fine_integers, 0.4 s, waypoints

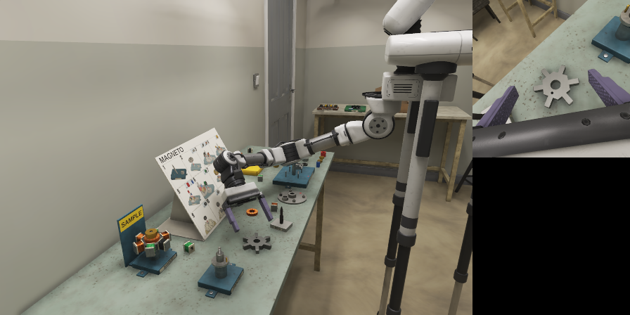R 571 456 67, -61 47 -64, 61 80 1, 110. Base. Camera 274 1236 551, 38 -87 -31, -92 -39 -4
57069,45586,6715,-7295,-21755,-3500,11000,0,0,0

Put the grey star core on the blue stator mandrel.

55674,46993,2121,-7549,-21694,-3610,11000,-3,11,0
